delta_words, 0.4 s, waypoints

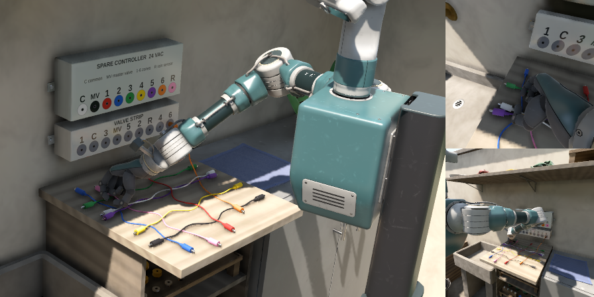R -204 849 1638, -31 89 -35, -73 1 68, 11, tips 17 28 107, 18 65 108, 6 43 74, -10 40 66, -21 39 59. Base. Camera 864, 3 38 92, 100 -9 0

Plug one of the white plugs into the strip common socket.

R near 6 tipnear 2 tipright 2 close 1t500500500i500500500m500500500r500500500l500500500 B500500500
